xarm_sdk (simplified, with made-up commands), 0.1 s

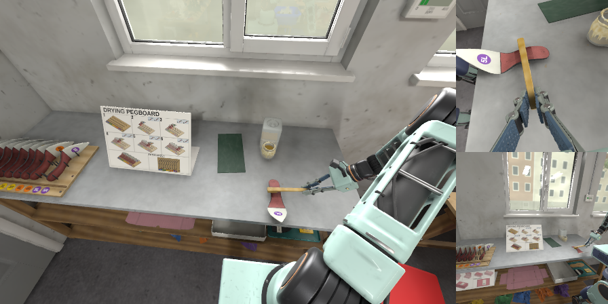R 440 -157 47, 3 63 -78, 99 7 9, 13. Base. Head 6 49. Camera -2 143 761, 66 7 -75, 10 -99 0
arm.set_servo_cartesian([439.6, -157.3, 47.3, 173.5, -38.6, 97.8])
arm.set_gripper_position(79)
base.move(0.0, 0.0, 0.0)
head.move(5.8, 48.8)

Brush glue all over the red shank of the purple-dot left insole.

arm.set_servo_cartesian([440.8, -189.2, 47.4, 173.5, -38.0, 97.8])
arm.set_gripper_position(55)
base.move(0.0, 0.1, 0.0)
head.move(5.6, 48.7)
